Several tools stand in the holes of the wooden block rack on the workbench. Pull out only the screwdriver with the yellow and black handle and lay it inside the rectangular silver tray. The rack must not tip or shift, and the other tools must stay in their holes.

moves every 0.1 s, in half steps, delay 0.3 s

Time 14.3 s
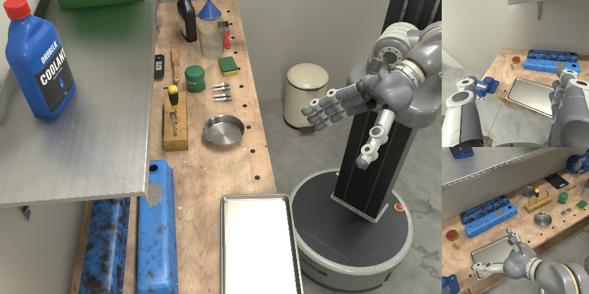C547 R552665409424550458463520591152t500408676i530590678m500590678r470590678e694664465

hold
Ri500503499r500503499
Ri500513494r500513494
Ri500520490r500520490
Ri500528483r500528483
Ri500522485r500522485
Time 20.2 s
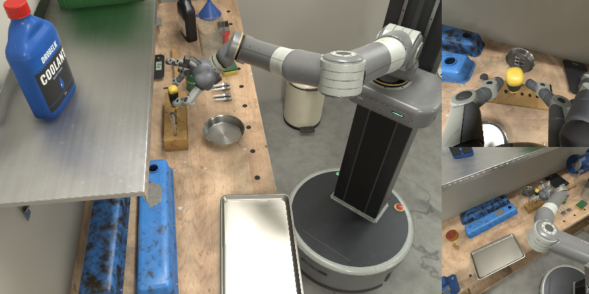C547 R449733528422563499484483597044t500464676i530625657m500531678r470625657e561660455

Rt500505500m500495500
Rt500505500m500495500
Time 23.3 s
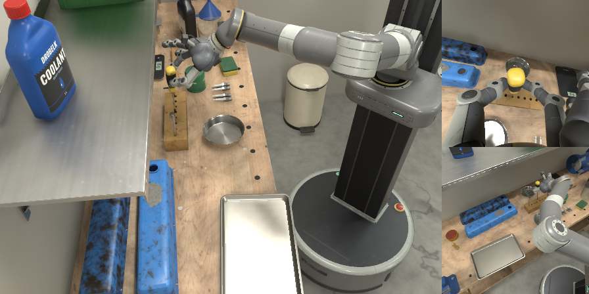C547 R449713527422563499484483597022t500475675i530622659m500521678r470622659e568648456

R520488487487502499500
R544480472475506497500
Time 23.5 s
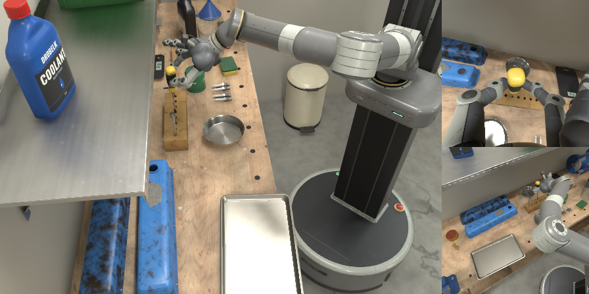C547 R449713527422563499484483597022t500475675i530626656m500521678r470626656e568648456

R562482445462512493500
R570492421453516490500e571448492
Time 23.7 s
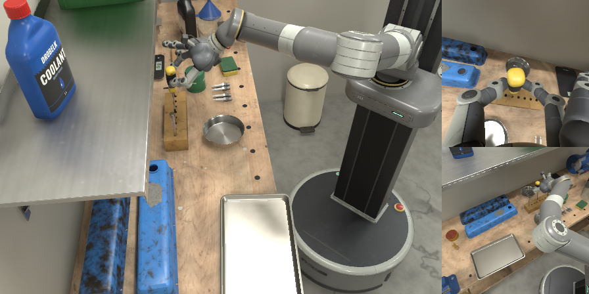C547 R449713527422563499484483597022t500475675i530622659m500521678r470622659e568648456

R569502405448518486500e574454493
R569510400445518481500e572458496
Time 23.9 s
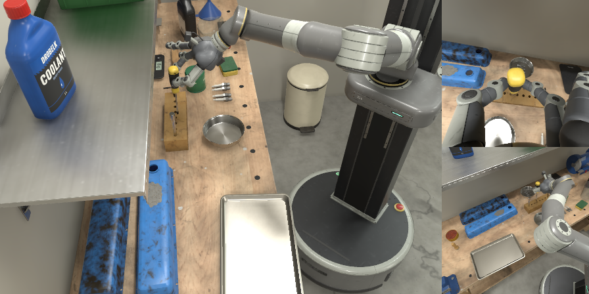C547 R454711523423563494487493599022t500475675i530621660m500521678r470621660e572643456

R568514399444518477500e565462501
R564518396447520473500
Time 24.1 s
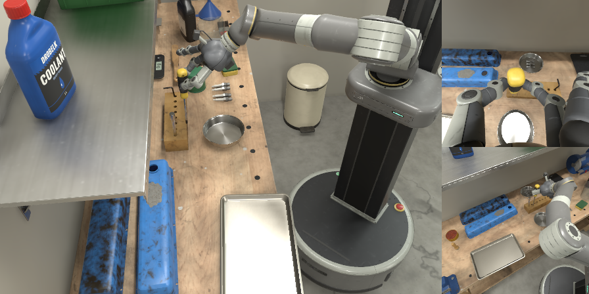C547 R462710515424564488493511599022t500475675i530621660m500521678r470621660e580637455

R561524396447520470500
R561528396448522467500
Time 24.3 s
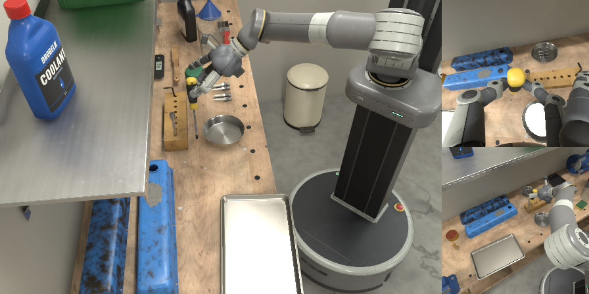C547 R470711504427566479501531595022t500475675i530621660m500521678r470621660e588632455

R558530398450524463500
R555534397452524459500
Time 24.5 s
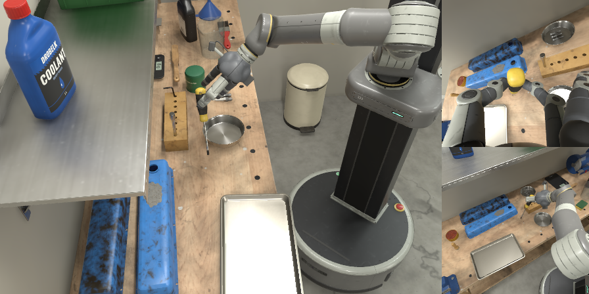C547 R477713492432568471513549586022t500475675i530621660m500521678r470621660e595629454

R553538401455524456500e518496498
R551540405458524453500
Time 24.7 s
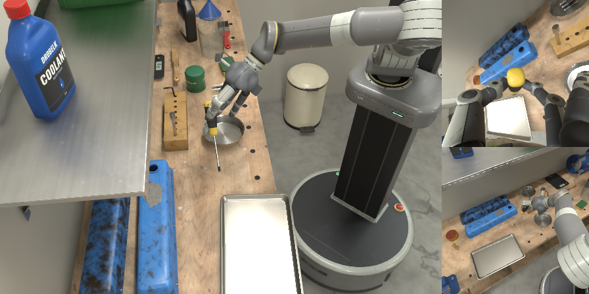C547 R484716481437569463527563573022t500475675i530621660m500521678r470621660e601627455

R548546409464526452500
R545548411467528450500
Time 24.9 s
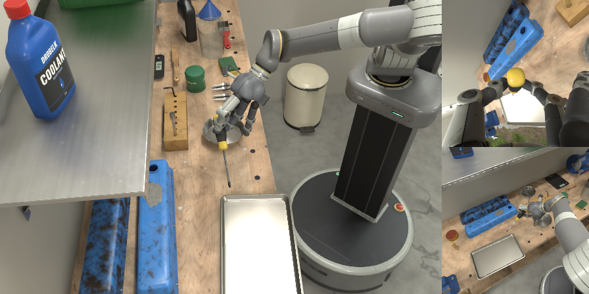C547 R490720469444571456543570557022t500475675i530621660m500521678r470621660e604625455

R543552415469528449500
R540558422472528446500
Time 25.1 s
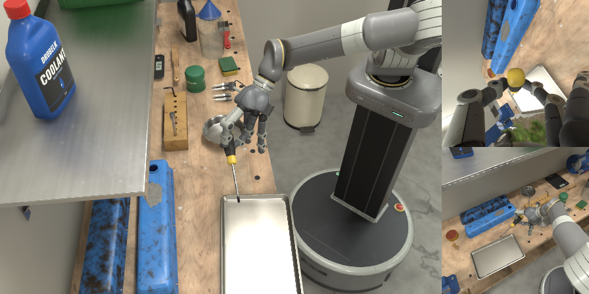C547 R496724459452572450560568541022t500475675i530621660m500521678r470621660e606626454

R537566428478530445500e476536478
R531570434482532443500e471544474
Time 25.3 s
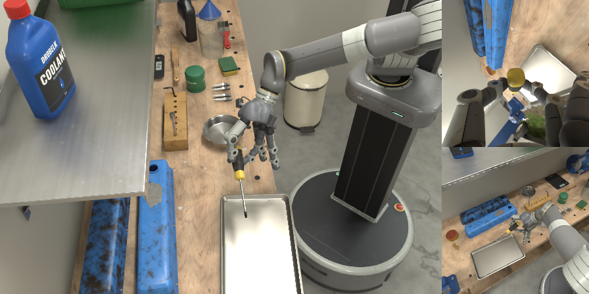C547 R502730449460574446576560525022t500475675i530621660m500521678r470621660e606627453

R528578444486532442500e462550475
R521582455490530447500
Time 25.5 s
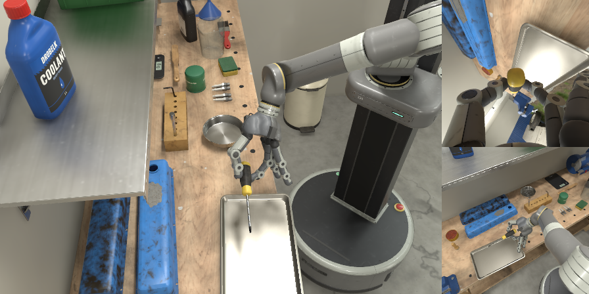C547 R506736440469575442589544510022t500475675i530621660m500521678r470621660e605629451

R514578470494522461500
R508568483496514476500
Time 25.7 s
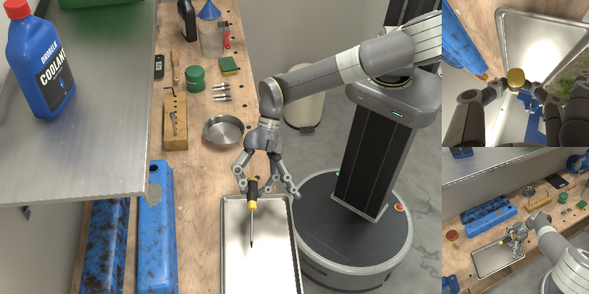C547 R510744432479577440597524496022t500475675i530621660m500521678r470621660e602634448

R505548492
R502528499501502497500
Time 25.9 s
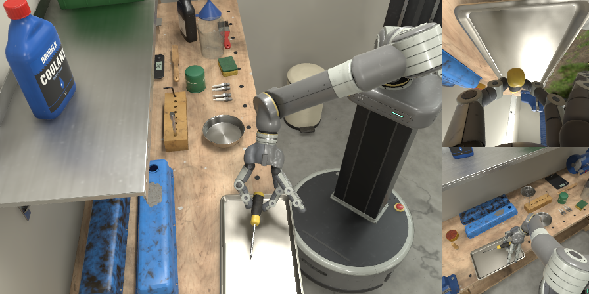C547 R513753427487578439599503484022t500475675i530621660m500521678r470621660e597640446

R501512502
hold
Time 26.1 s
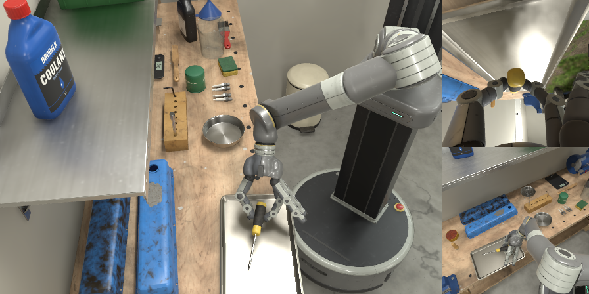C547 R514761424492578438597493478022t500475675i530621660m500521678r470621660e594645444

hold
hold
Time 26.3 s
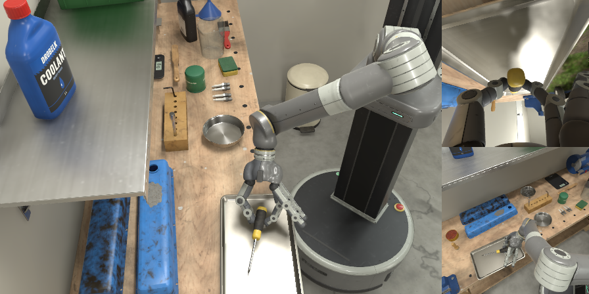C547 R515765424492579439597492477022t500475675i530621660m500521678r470621660e593648443

hold
R500502500
R500506500
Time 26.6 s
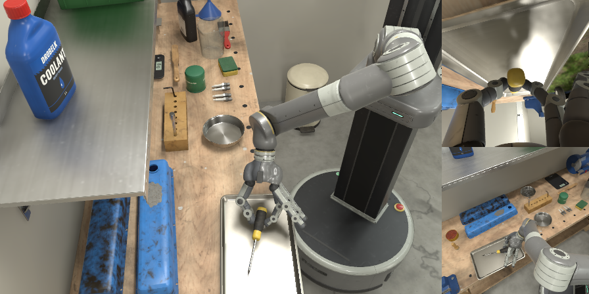C547 R515765424492579439597492477022t500475675i530621660m500521678r470621660e592648443

R500510500
R498510501
R498510501
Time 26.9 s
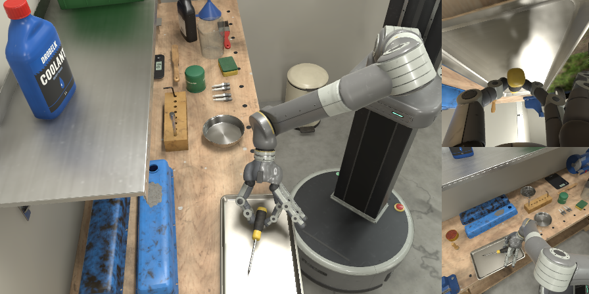C547 R515766424492579439597492477022t500475675i530621660m500521678r470621660e592648443

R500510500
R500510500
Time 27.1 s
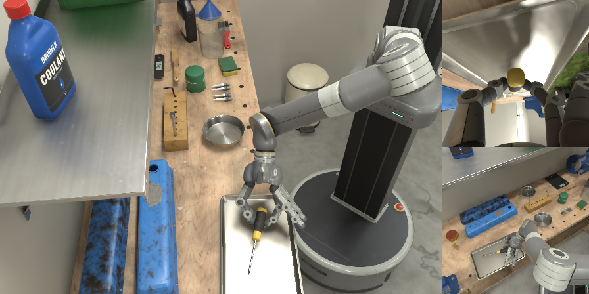C547 R515767424492579439597492477022t500475675i530621660m500521678r470621660e592649442

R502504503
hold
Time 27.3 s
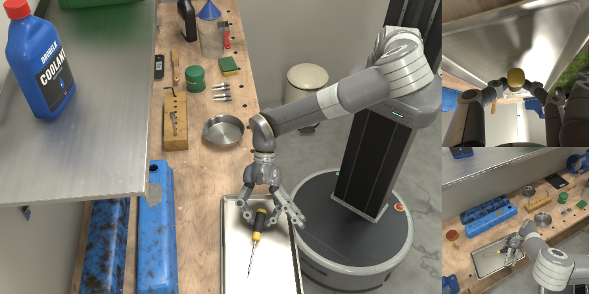C547 R514768424492579439597492477022t500475675i530621660m500521678r470621660e591650442

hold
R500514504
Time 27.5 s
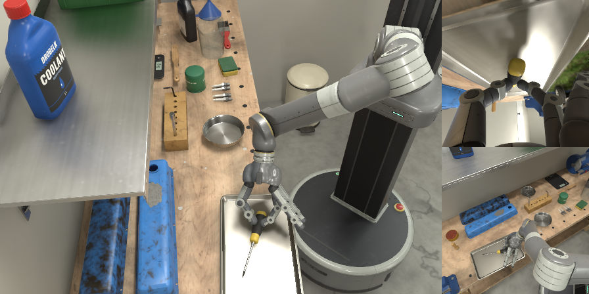C547 R514766424492578438597492477006t500484672i530621660m500513675r470621660e591649442

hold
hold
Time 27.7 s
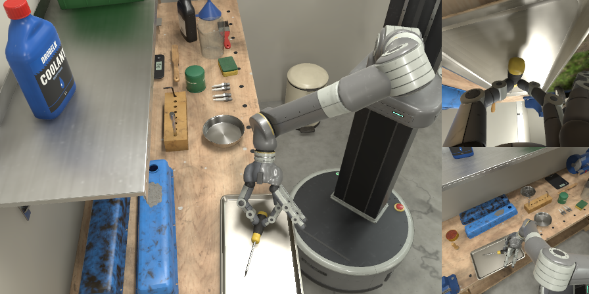C547 R514766423492578438597492477006t500485671i530621660m500514676r470621660e592649443

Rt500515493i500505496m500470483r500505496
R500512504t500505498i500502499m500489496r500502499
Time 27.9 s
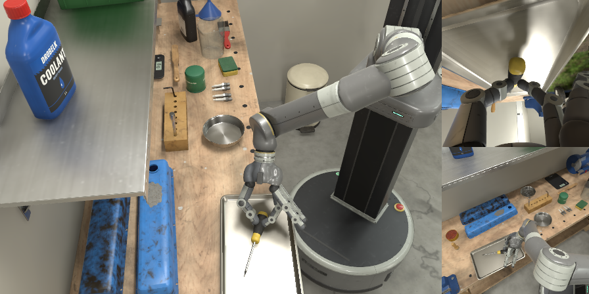C547 R514766423492578438597492477005t500485671i530621660m500514676r470621660e591649443

Rt500499500i500499500m500501500r500499500
R499508503t500498500m500502500
R499502503t500495501m500503500
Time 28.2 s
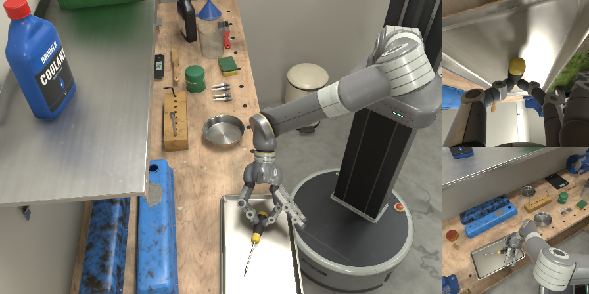C547 R514766424492578438597492477005t500485671i530622659m500514676r470622659e592649443

R500492504t500494501m500504500
R502474506t500480503i500506495m500517501r500506495
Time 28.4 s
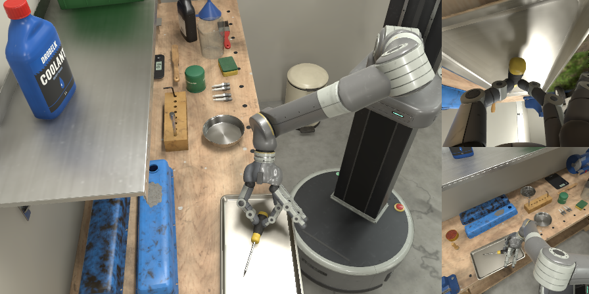C547 R514766424492578438597492477006t500486671i530623659m500515676r470623658e592649443

R502454506t500472504i500505496m500524502r500505496
R501436513t500478503i500505496m500520501r500505496
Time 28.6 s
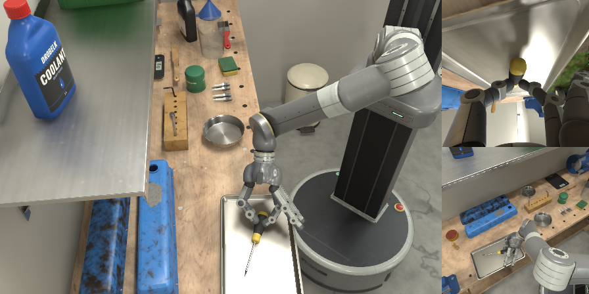C547 R514766424492578438597492477009t500485671i530617664m500517676r470617664e592649443

R502424522t500487502i500505495r500505495e522446526
R505420530t500495501i500504496m500504500r500504496
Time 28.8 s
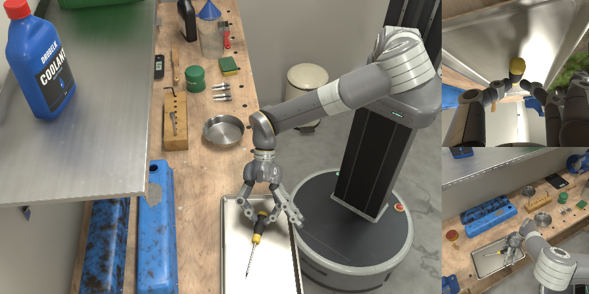C547 R514764424492579439597492477019t500479672i530617664m500521677r470617664e592647444

R507426536i500504496r500504496
R505440533t500498500
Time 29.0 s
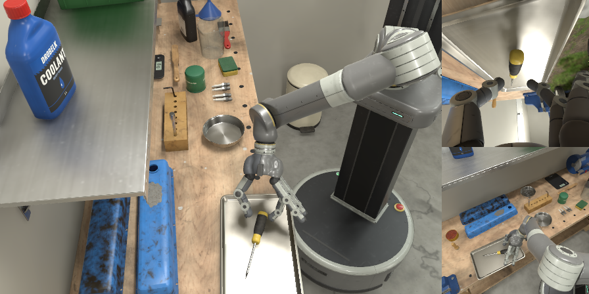C547 R515757426492579439597492477052t500462675i530620661m500537678r470620661e594641446

R503456527
R501478513t500499500
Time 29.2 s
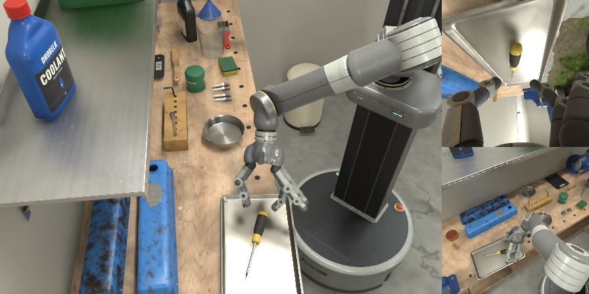C547 R515748429492579439597492477059t500458676i530620661m500541678r470620661e597635449

R500494504
hold
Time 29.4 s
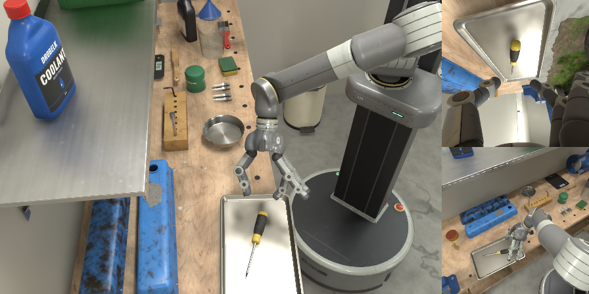C547 R516741433492579439597492477060t500457676i530620661m500541678r470620661e599629453

hold
hold
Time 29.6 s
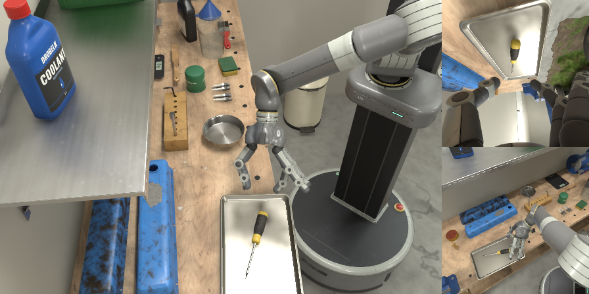C547 R516738435492579439597492477061t500456676i530620661m500541678r470621661e599627455

hold
hold
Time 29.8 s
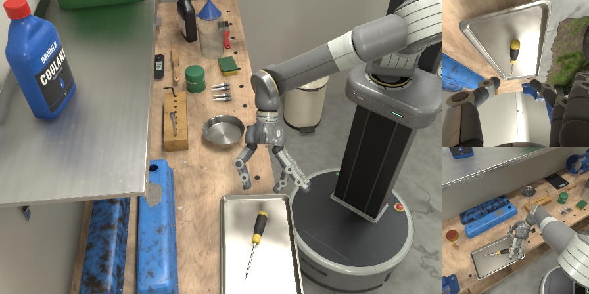C547 R516738435492579439597492477061t500456676i530620661m500541678r470621661e599627455

hold
hold
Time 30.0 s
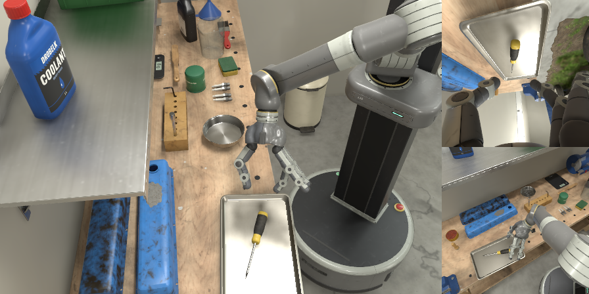C547 R516738435492579439597492477061t500456676i530620661m500541678r470621661e599627455

hold
hold
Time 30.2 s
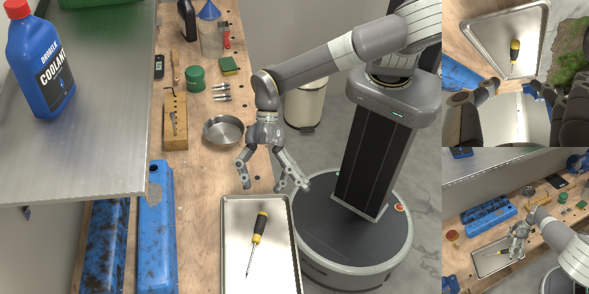C547 R516738435492579439597492477061t500456676i530620661m500541678r470621661e599627455

hold
hold
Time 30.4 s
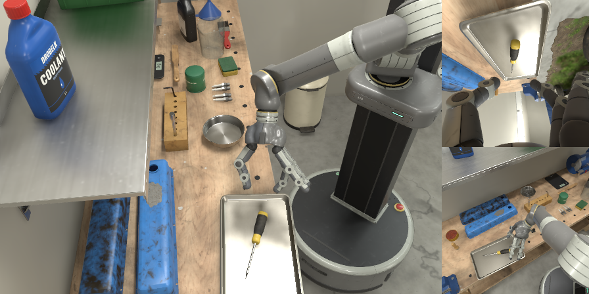C547 R516738435492579439597492477061t500456676i530620661m500541678r470621661e599627455

done
